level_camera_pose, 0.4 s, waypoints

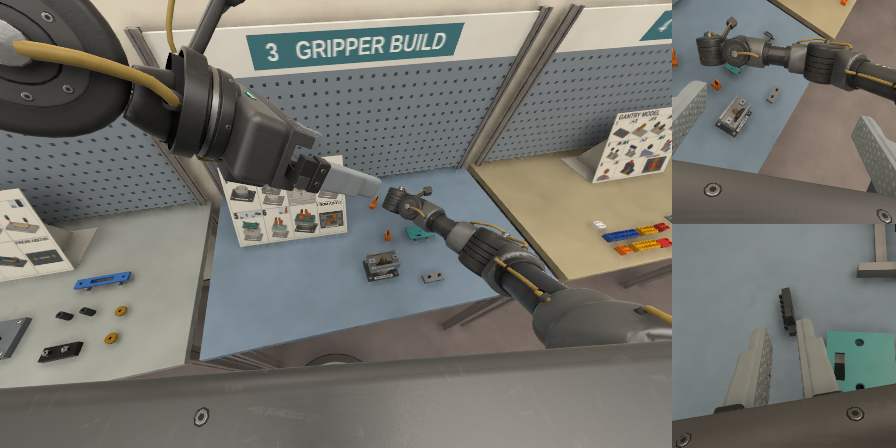R 339 677 565, 69 64 34, 44 0 -90, 20. L -1 162 212, 72 59 36, 52 -12 -85, 110. Base. Camera 1611, 0 80 59, 100 0 0
R585669391569564534544500410020 L500541303572559536552488415110 B500500500

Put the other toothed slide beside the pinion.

R594674395569564534544500410027
